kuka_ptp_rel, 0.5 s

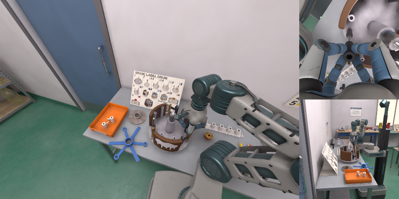R joints 15 -61 -31 130 8 82 43, 355 76 250, 1 -2 -100, 100 -7 1, 20, tips 0 -19 156, 20 0 156, 0 19 156, -19 0 157. Torso joints 585. Base. Camera 18 186 739, 68 20 -71, 28 -96 0

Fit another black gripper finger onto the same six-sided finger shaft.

PTP_REL {A1 -0.03, A2 0.43, A3 0.11, A4 1.66, A5 -1.22, A6 -1.76, A7 0.84}
GRIP(4.8)
